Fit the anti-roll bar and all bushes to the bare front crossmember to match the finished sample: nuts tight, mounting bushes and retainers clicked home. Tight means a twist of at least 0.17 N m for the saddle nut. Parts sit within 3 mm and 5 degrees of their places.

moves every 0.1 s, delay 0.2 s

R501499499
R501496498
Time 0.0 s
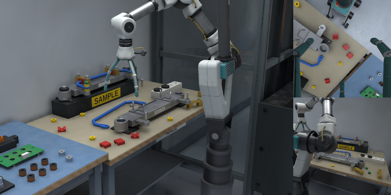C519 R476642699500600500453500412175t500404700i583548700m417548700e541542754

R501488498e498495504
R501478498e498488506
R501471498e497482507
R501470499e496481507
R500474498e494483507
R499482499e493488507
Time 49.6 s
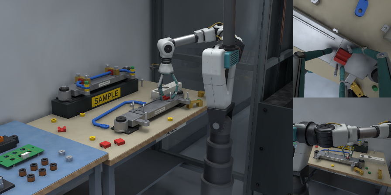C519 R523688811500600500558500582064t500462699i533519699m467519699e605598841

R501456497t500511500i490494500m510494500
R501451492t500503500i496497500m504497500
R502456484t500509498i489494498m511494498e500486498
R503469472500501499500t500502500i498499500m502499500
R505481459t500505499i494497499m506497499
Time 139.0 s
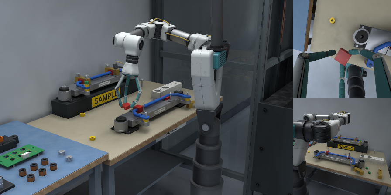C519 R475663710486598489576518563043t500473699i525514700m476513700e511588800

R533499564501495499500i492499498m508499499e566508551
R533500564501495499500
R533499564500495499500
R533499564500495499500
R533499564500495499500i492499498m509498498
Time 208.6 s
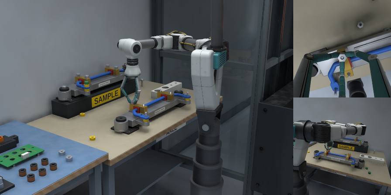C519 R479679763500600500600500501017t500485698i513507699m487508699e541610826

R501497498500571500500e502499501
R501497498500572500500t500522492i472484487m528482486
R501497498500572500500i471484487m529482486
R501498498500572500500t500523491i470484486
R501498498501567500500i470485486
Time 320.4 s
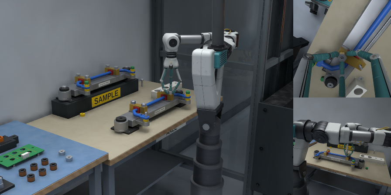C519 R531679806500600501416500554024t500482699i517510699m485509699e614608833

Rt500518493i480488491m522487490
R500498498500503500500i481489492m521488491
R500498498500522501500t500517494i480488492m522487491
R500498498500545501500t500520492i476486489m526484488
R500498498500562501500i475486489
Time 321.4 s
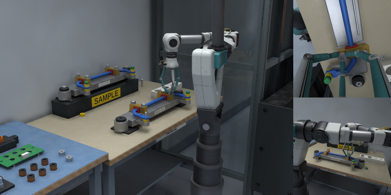C519 R531679806500600500490500599017t500485698i514508698m488508699e615607833

R500497499501571501500m537476479
R500497498501571500500i464480481
R500497499500571500500t500529488i464481481m536477480
R500497499500571500500
R500497499500571501500t500526490i468483484m532479483
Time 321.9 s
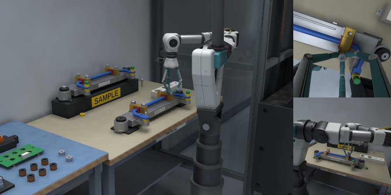C519 R531679806500600501580499560017t500485698i513507698m488508698e615607833

R500497498501571501500t500527489i466482483m534478482
R500497498501571500500t500528488i465481482m536477480
R500497498500571500500
R500497499500571500500m535477480
R501497499501571501500
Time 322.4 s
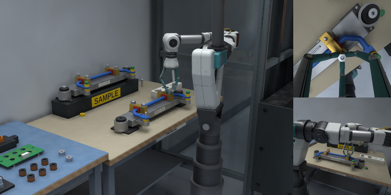C519 R530679806500600501593500463017t500485698i513508698m488508698e615607833

R500497498501571500500t500526490i468483484m532478483
R500497498501571500500t500529488i464481481m536476480
R500497498500571500500
R500497498500571501500t500522492i472485487m528481486
R501497498500571501500t500519493i475487489m525482488
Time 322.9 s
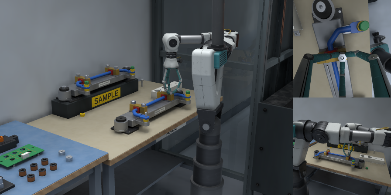C519 R530679807500600501517501401017t500486698i513508698m488508698e615608833

R501497498500567500500i475488489m524482488
R501497498500549500500t500521492i471489488m524479487
Rt500524491i466488485m526476485
Rt500527489i461488482m527472483
Ri458489481m527470482
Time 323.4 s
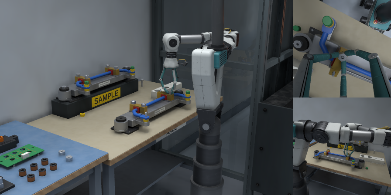C519 R530679807500600500433500426018t500485698i517504698m491511698e615607833

Ri460491483m525470483
Rt500526489i460492483m524470483
Rt500513495i480494493m514486493
Rt500500501i500499500m501500500
Rt500499500i501500500m499500500
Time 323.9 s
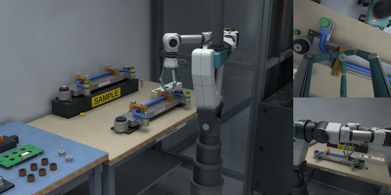C519 R530679807500600500430500428017t500486698i517505698m491511698e615607833

Rt500499500i501501500m499500500
Rt500499499i502501500m499500499
Rt500498499i502502500m499500499
Rt500493500i504505500m492502499
Rt500491501i503505501m489501501
Rt500494501i502505501m491500501
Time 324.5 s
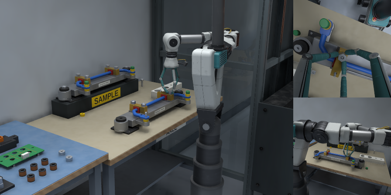C519 R531679807500600500430500428025t500482698i519506699m488513699e615606833

Rt500498501m496499501
R499496498i500502500
R499491498m500499500
R499481498
R500471498
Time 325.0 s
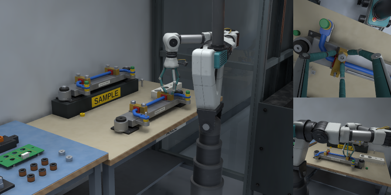C519 R531679806500600500430500428038t500474699i522512700m478514699e615607833

R500467498
R500471498
R500480498
R500489498
hold
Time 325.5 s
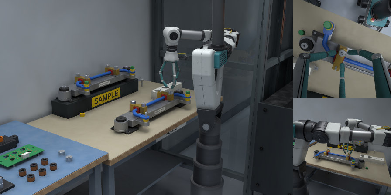C519 R531669806500600500430500428038t500474699i522512700m478513699e614607833

hold
hold
hold
B505493504
B513480510
B522466516
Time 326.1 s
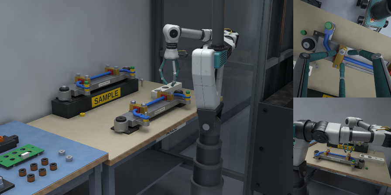C519 R531666806500600500430500428038t500474699i522512700m478513699e614608833

B529457521
B532453524
B531454523
B527461520
B520473515
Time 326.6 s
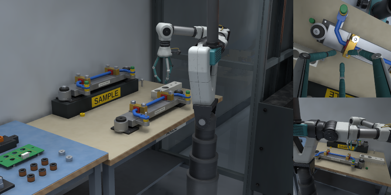C519 R520666823500600501434501424038t500474699i522512700m478513699e603606854

R499496491501500500500 B510488508
R498495490
hold
hold
hold
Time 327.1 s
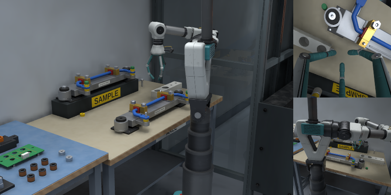C519 R512667836500600500438500422038t500474699i522512700m478513699e590610870

hold
hold
hold
hold
hold
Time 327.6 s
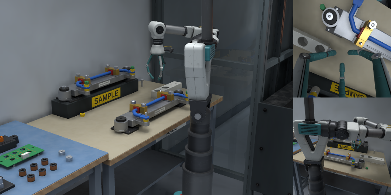C519 R512666835500600501438501422038t500474699i522512700m478513699e591608870

hold
Rt500503501i499500501m501499501
Rt500525503i493498503m506496503
Rt500557499i487497509m511493509
Rt500583483i481495511m516490511
Rt500576472i481495508m518489509
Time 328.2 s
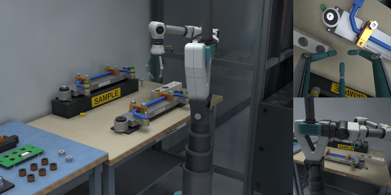C519 R512666835500600501438500422032t500481701i521512701m479512701e591608870

Rt500544478
Rt500515490m508495500
Rt500499500i495497499m505498499
Rt500486509i498496492m509497492
Rt500460520i504496471m497505473
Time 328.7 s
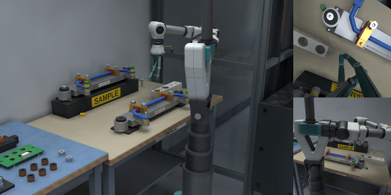C519 R512666835500600501438500422044t500574678i501509713m497499713e591608870

Rt500442520i510499448m493508448
Rt500445512i516503445m479515450
Ri514502462m483513470
Rt500470509i504503480m493510486
Rt500491501i503501495m496504494
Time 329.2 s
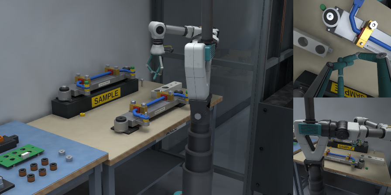C519 R512666835500600501438500422020t500532691i510504667m495495666e591608870

Rm497502494
R500499498500498499500t500498500
R499499497499494498500
R497499495497486497500m500500499
R494499492494475495500
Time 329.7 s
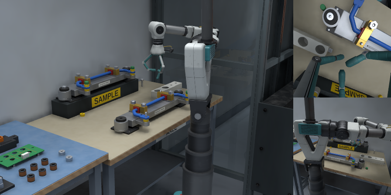C519 R512666835500600501438501422009t500500699i514508646m486508647e591608870

R492499489492464493500e473529502
R491499486489456492500e467521502
R490499485487452493500e468508502
R490499485485451494500e471499502
R490499485483451495500e473495502
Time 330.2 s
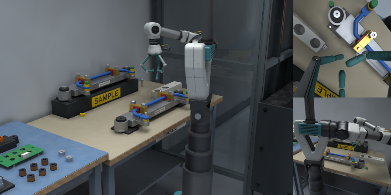C519 R510667832509599493471496404009t500500700i514508646m486508646e581619870

R491499485482452496500e474494501
R491499485480452497500e476495501
R491500485478453499500e476493500
R491500486476454500500e478492500
R490500486475455502500e477493499
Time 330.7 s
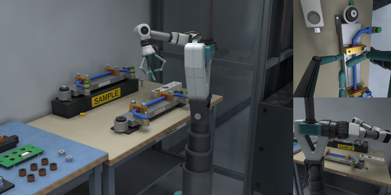C519 R507666825526595482538473412009t500500700i514508646m486508646e568618871

R490500486473456503500e477494498
R491500485472456504500e475494497
R491501485471457505500e476493497
R491501485470459506500e476496496
R491503485469462506500e478497496
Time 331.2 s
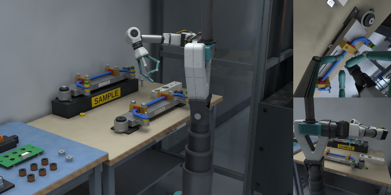C519 R504666819542586470580450468009t500500700i514508646m486508646e557616870

R491507484470465507500e478500495
R491516483473471506500e478503494
R490528480479478505500e479511493
R489540477486486504500e478518491
R488550476e480523490
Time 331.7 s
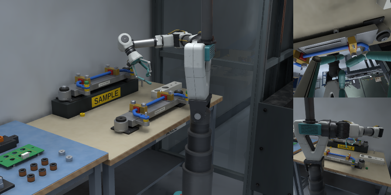C519 R501668812554575461583457535009t500500700i514508646m486508646e546615867

R490554477e483524490
R492552481e486522491
R495546487500500501500
R498535493
R499524496
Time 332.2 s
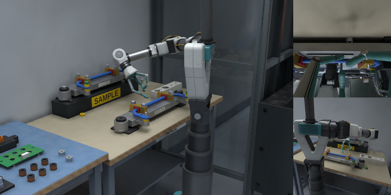C519 R497688803558571459579465551009t500500700i514508646m486508646e538623863

R501512498
hold
hold
hold
hold
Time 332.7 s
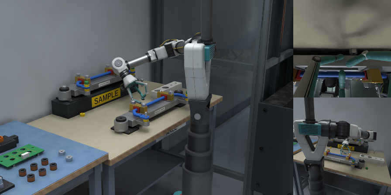C519 R496698801557571459579466551009t500500700i514508646m486508646e536627862

hold
R501499499
R501499500
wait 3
R502504498
R504510498
R506516497
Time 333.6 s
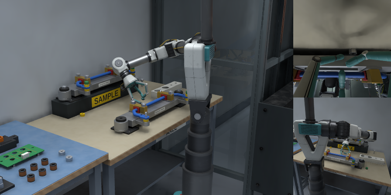C519 R496698802557571459579466551009t500500700i514508646m486508646e536627862

R508517497500499499500
R510513497499499498500
R511508497
R511504497498500497500
R511501497
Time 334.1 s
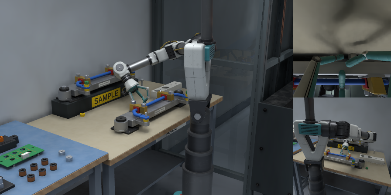C519 R499704801559570459578465551009t500500700i514508646m486508646e537630861

R509500498498499497500
R509500499498499497500
R508500500
R508500501499500498500
R508499503
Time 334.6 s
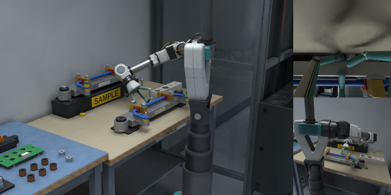C519 R503705801562567458576463553009t500500700i514508646m486508646e538631861

R508499505499499499500
R506499505499498500500
R505499505499497500500
R504499504500497501500
R504499505500497500500
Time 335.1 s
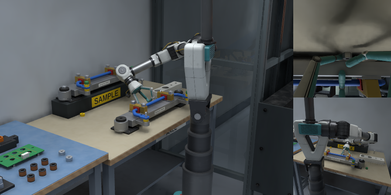C519 R506705803563565457575463555009t500500700i514508646m486508646e540631862

R503499504501497500500
R502499503503497499500
R502499502504497499500
R502499501504498498500
R502499501504498498500
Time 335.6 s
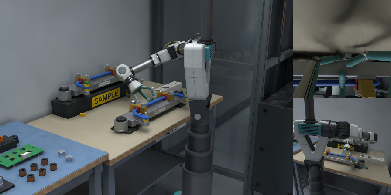C519 R507705805565565461573462557009t500500700i514508646m486508646e540631862

R501499502504498498500
R501499502504498498500
R501499503504497499500
R501499502503497499500
R501499502503496500500
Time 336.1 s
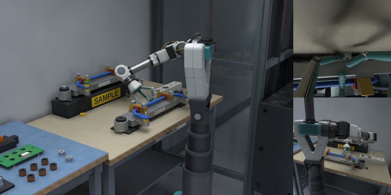C519 R507705806568566467570457557009t500500700i514508646m486508646e538630862

R501499502502496500500
R501499503502496500500
R501499503502495500500
R501499503501495500500
R501498503501494501500
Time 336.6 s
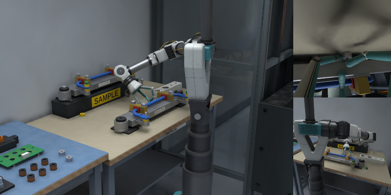C519 R508705808570566473567455559009t500500700i514508646m486508646e536630861

R502498504500494502500
R502498504500494503500e498492501
R501498504500494503500e496489501
R501498504500493503500e496488501
R501499504500493503500e496490501
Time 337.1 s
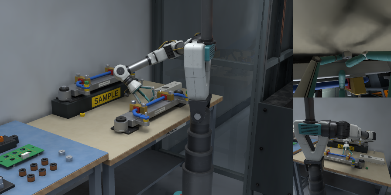C519 R508705811570568479562456564009t500500700i514508646m486508646e535629861

R501499505499493503500
R500499506499493502500
R500498507499493501500
R499499508499493501500
R499499509499493501500
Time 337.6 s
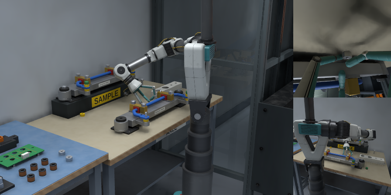C519 R508705814569570485557459571009t500500700i514508646m486508646e534625861

R499499510499493501500e496493500
R498499510499494501500e496490500
R498498510499495502500e497488501
R498497507499496502500
R500495504499496503500
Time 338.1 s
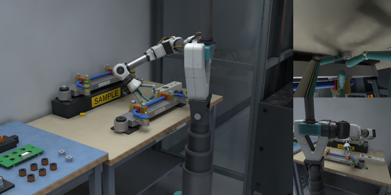C519 R507705818570571491550460577009t500500700i514508646m486508646e532622861

R501491500500497503500
R502485497500498505500
R502475496501500508500
R503468496501500511500
R503469497502500511500
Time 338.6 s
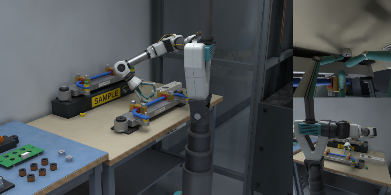C519 R507702820567574493549464579009t500500700i514508646m486508646e533619862

R503475498501500508500
R502485498501500505500
hold
hold
hold
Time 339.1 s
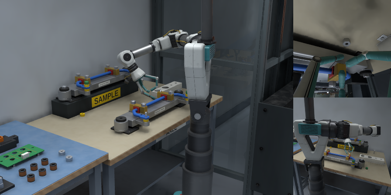C519 R507693819557582494553469579009t500500700i514508646m486508646e541613866

hold
R500491499
R500482499
R500464499e503484502
R501449499e503472502
R500436498e504459502
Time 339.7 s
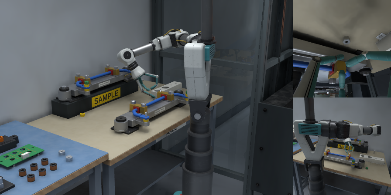C519 R506689819556582494553469579009t500500700i514508646m486508646e542612866

R500430498e503450500
R500428498
R500430498e505445495
R497436497499499500500e503455494
R492445494499498502500e500461493
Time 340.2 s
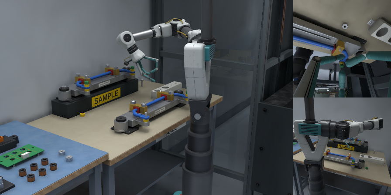C519 R506663819556583494553469579009t500500700i514508646m486508646e543596867

R482460489499495506500e493471491
R473474486499492509500e488475490
R465486481499489513500e482480488
R460493478499487515500e481486489
R457497476499486517500e479489488
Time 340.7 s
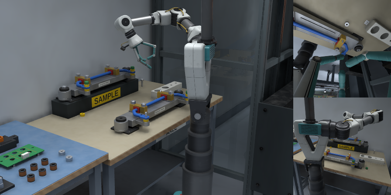C519 R500645816550586496550474583009t500500700i514508646m486508646e541580863

R455498476499485517500e479491488
R455498475500485517500e479491487
R455498475500485517500
R455498475501485517500
R455498475502484516500
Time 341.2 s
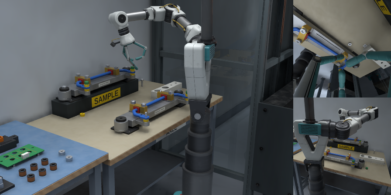C519 R480644807529596503537486592009t500500700i514508646m486508646e532574857

R455499475503484516500
R455499476504484516500
R455499476504484516500
R456499476505484516500
R455499475506484516500
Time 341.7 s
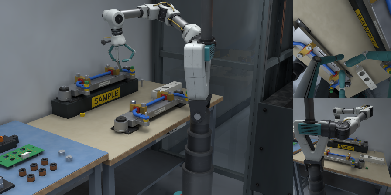C519 R459645798506599510517489598009t500500700i514508646m486508646e522571850

R455500475507484515500
R455500475507484515500
R455500476508484515500
R455500476509484515500
R456500476510485514500
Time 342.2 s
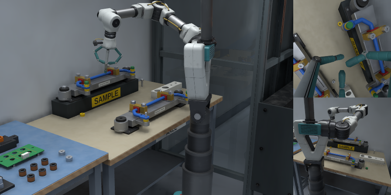C519 R438645788481597517497482598009t500500700i514508646m486508646e512569842

R459504477510486513500
R463511479509488512500
R471525484507490510500
R479539488505493507500
R489554493503496504500
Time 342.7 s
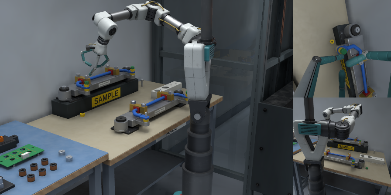C519 R419647779460588523482467593009t500500700i514508646m486508646e504568832

R495563496
R500568498e486531497
R501569499
R500565499
R498559500
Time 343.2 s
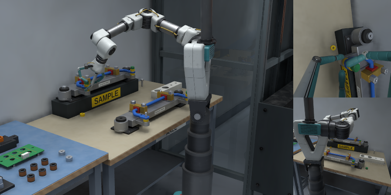C519 R415670777455586524479463591009t500500700i514508646m486508646e497578828

R496546502
R495532503
R496516502
R498506501
hold
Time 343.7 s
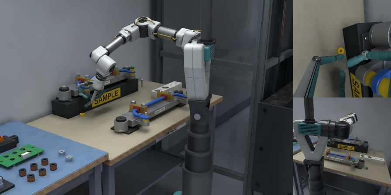C519 R413692778455586524479463591009t500500700i514508646m486508646e492590826

hold
hold
R498503500
R496508501
R493513503
R492516504
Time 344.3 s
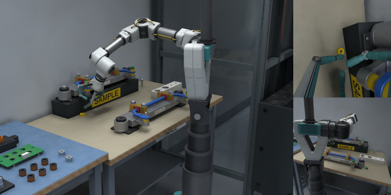C519 R412693778454586524479464591009t500500700i514508646m486508646e492591826

R491517504
R492516503
R494513502
R495509501
R496505496
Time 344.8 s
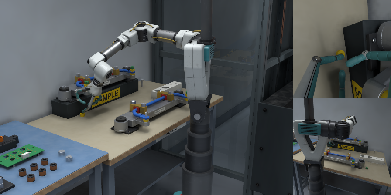C519 R409700780455586524479464591009t500500700i514508646m486508646e490596825

R496502491
R495500486
R495499483
R495499482t500498501
R495499482t500497501
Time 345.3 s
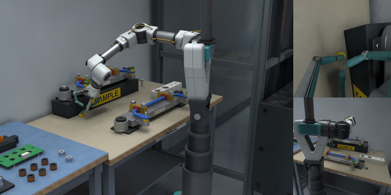C519 R406702778454586524479463591010t500502699i514508646m486508646e489598822

R494499482
R494499482t500497501
R494499482
R495500482t500497501
R495500483
